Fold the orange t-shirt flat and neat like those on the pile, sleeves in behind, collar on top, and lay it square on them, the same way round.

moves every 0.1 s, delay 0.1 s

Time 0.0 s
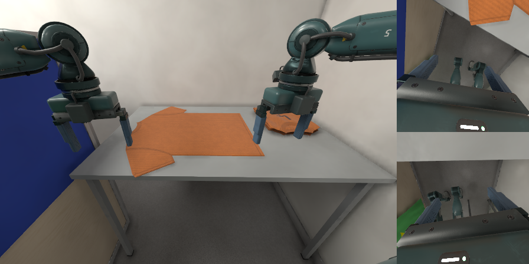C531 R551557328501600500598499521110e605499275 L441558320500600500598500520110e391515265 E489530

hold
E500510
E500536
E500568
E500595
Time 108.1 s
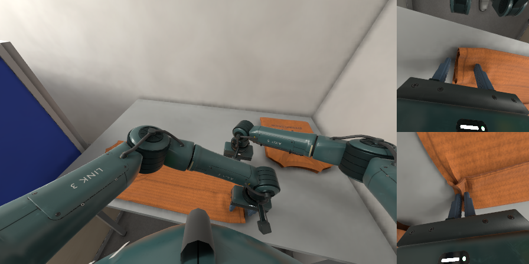C543 R540645344500600500402500520008e593568296 L537645296490600502402490519055e472564299 E500542

hold
hold
L498503501500500501496
L497503501500500502492
L496503501
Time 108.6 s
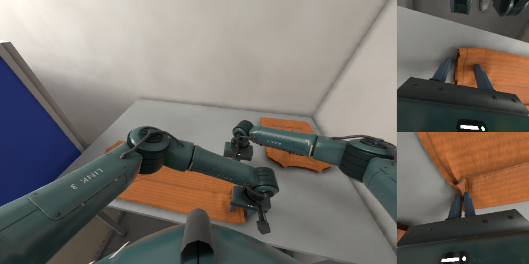C543 R540645344500600500402500520008e593568296 L537645296491600502402491519048e472564299 E500542

L495503501500500502495
L494503502500500503500
L494503502501500503494
L494503502501500503500
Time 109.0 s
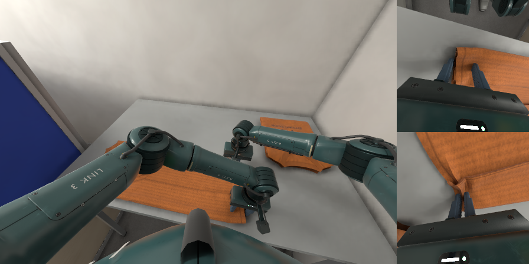C543 R540645344500600500402500520008e593568296 L536645296489599502402489519040e472564299 E500542

L494503502501500503495
L494503502
L494503502500500504495
L494503502500500504500
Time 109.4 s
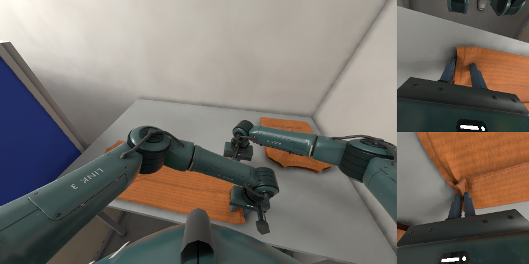C543 R540645344500600500402500520008e593568296 L535645296488599503403488519035e472564299 E500542

L494503502501500504494
L494503502501500504500
L494503502501500504495e502504498
L494503502501500505500e502506497
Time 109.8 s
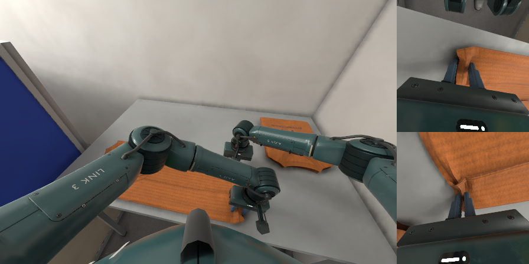C543 R540645344500600500402500520008e593568296 L534645297484599503403484519024e473564299 E500542

L494503502501500505495e503502498
L494503502501500504500e503503498
L494503502501500504494e500505498
L494504502
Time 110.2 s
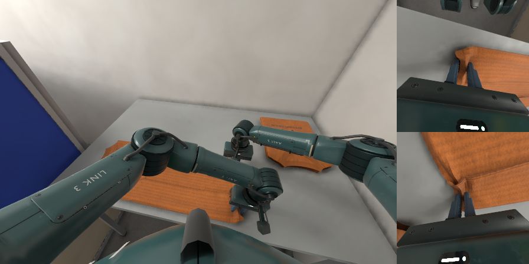C543 R540645344500600500402500520008e593568296 L533645297480598504404479519016e474565298 E500542

L495504502500500502495
L494504502
L494504502500500501495
L494504502
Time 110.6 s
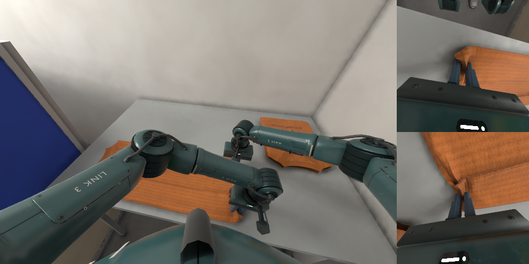C543 R540645344500600500402500520008e593568296 L532645297479598504404478519013e474565298 E500542

L495504502
hold
L497504501
hold
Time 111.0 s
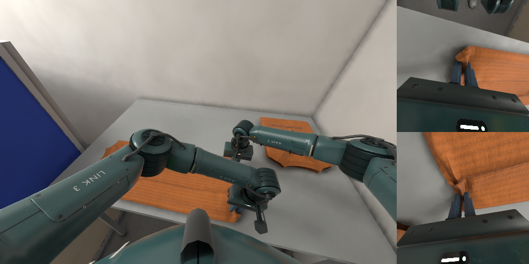C543 R540645344500600500402500520008e593568296 L531645297479598504404478519009e473565299 E500542

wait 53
R499500500500500502500 L497501501500500499500
R497496500500500504500 L495497501500500497500
R496491501501500505500 L495493502499499496500
R495487501501500505500 L495490501498500495500
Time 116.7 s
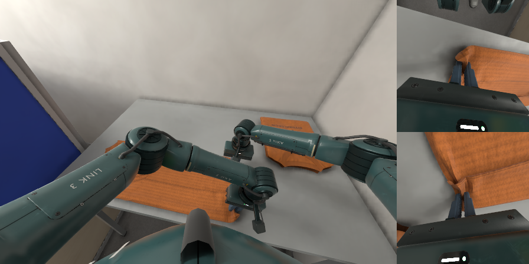C543 R539643344497600501402497520008e594568295 L530644297481598504404481519008e471564299 E500542

R494486501501500505500 L495488501499500494500
R493486501501500504500 L494487501499500494500
R491486502 L492486502499500496500
R489486503500500499500 L490486502499500498500
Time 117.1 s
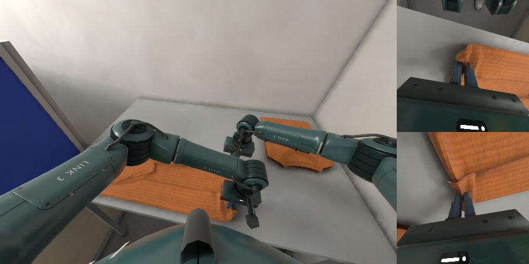C543 R536637344490600502402490520008e596566294 L527638298490599502402489519008e463562303 E500542

R486485503 L487485503499500499500
R485485503499500499500 L485484503499500499500
R485484503499500498500 L484483503500500498500
R484483503 L484484503500500498500
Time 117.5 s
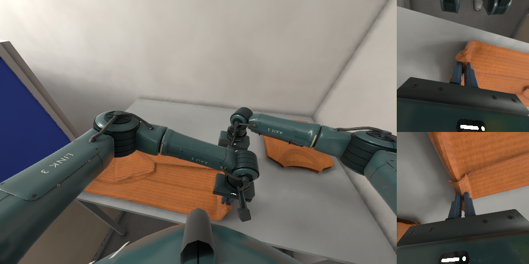C543 R530630346493600501402493520008e591563298 L521631299492600502402492519008e453557306 E500542

R483483503500500499500 L484483504
R483483503500500498500 L483482504499500499500
R483482503 L482482504
R483482504500500499500 L482482503500500498500
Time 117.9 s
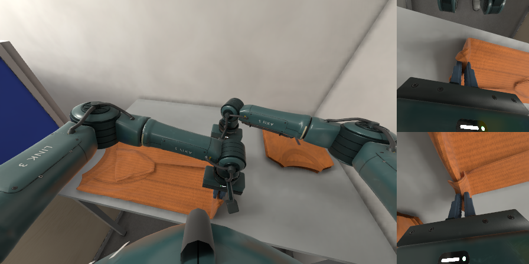C543 R523623347495600501402495519008e586561301 L514624300494600501402494519008e446553307 E500542

R483482504499500498500 L483482503
R482482504 L482482504499500499500
R481482503500500498500 L482482504499500499500
R482482503 L482482504499500498500
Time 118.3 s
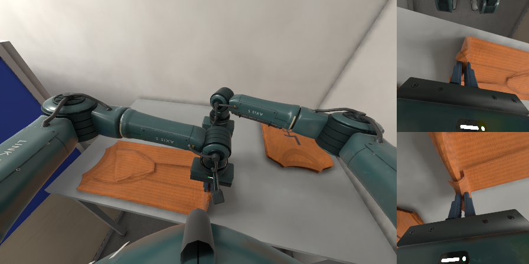C543 R514614349498600501402498520008e577556305 L506615302497600501402497519008e433547307 E500542

R482482503500500499500 L482481504
R483482504499500498500 L481481504500500499500
R482482504 L482482503500500498500
R482482504500500498500 L483483503499500498500
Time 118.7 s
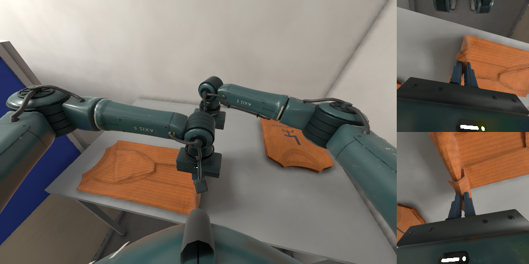C543 R506606350500600500402500520008e568552308 L498607304500600500402500519008e423543305 E500542

R483483503500500498500 L483483504
R484484503 L483483504500500499500
R484485503500500499500 L484484504500500498500
R485486503500500498500 L484486503499500498500
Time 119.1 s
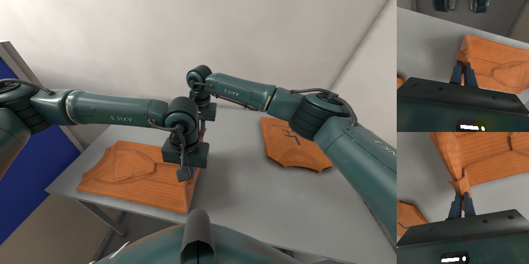C543 R499599352502600500402502520008e559547309 L490599305502600500402502520008e414540302 E500542

R485487503500500498500 L484487503499500498500
R485488503499500498500 L485487503
R486488503499500498500 L486489503500500498500
R487489503500500498500 L487490503
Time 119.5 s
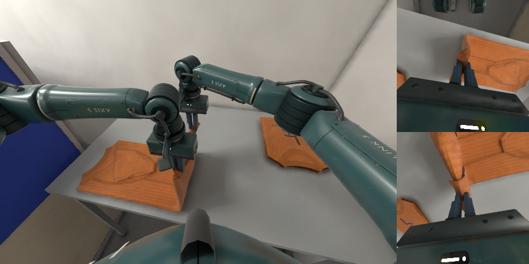C543 R493594353505600499402505520008e550544309 L484594306505600499402505519008e406538298 E500542

R488491502500500498500 L488491502499500498500
R489492502500500498500 L489492502
R490494502 L490493502500500499500
R492494501500500499500 L492494502500500499500
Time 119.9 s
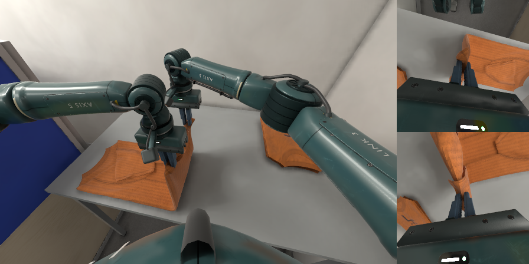C543 R488590354508600499402508520008e542541307 L479590307508600499402508519008e401537295 E500542

R496496501 L495496501
hold
hold
hold
hold
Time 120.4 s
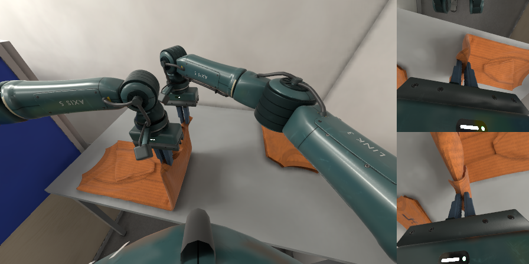C543 R487589354508600499402508520008e540540307 L478589307508600498402508519008e399537294 E500542

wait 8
B501503500
B502509500
B503517500
B505523500
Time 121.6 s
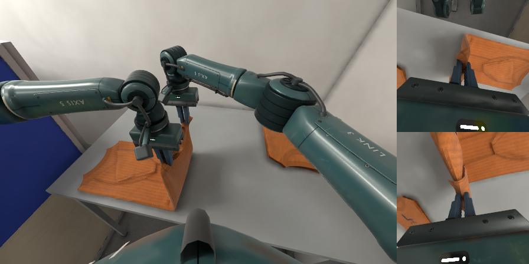C543 R487589354508600499402508520008e540540307 L477589307508600498402508519008e400537294 E500542

B506528499
B507531499
B507533499
B507532500
